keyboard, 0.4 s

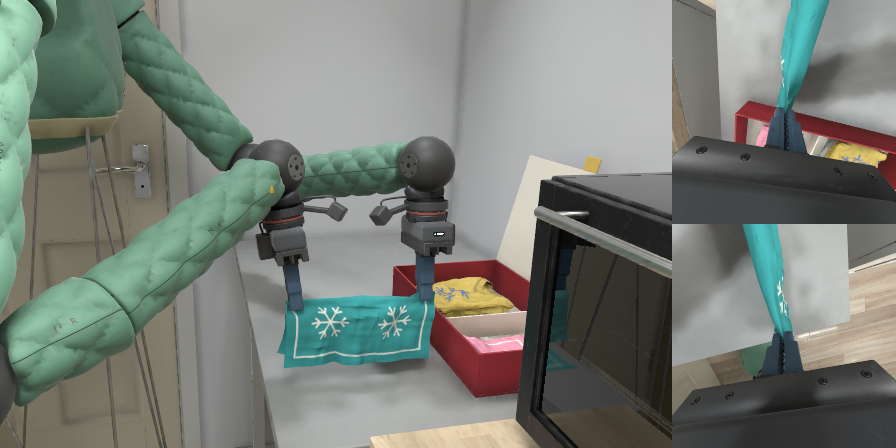R -58 362 871, 15 99 -7, 21 -10 -97, 4. L 150 362 917, 2 100 -10, -21 10 97, 3. Base. Camera 506, 0 26 97, 100 -1 0

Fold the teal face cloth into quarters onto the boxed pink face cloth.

R> d1 r2 w8 i1 x1 L> a1 r3 w7 i1
